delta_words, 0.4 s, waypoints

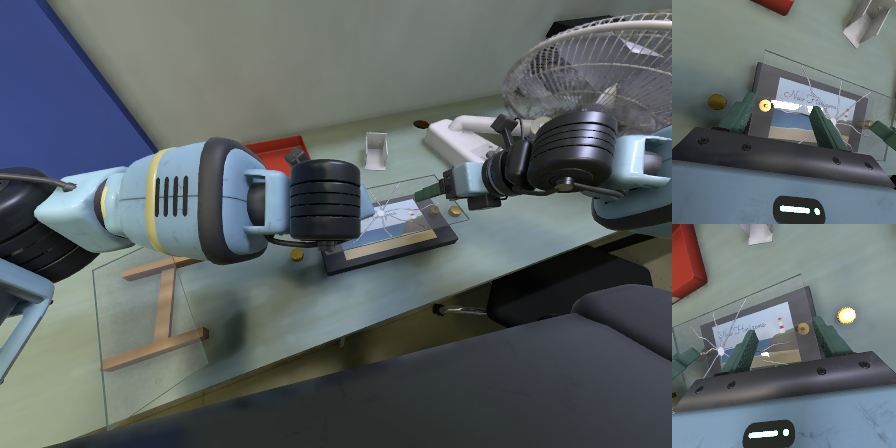R 210 338 318, -31 83 46, 95 23 23, 77. L 1 340 261, 5 83 55, 94 -23 26, 76. Base. Camera 1185, 0 81 59, 100 0 0

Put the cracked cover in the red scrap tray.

R left 45 up 1 away 16 ccw 1 tipleft 2 close 2 L left 29 up 2 away 19 cw 1 tipright 1 close 2 B500500500
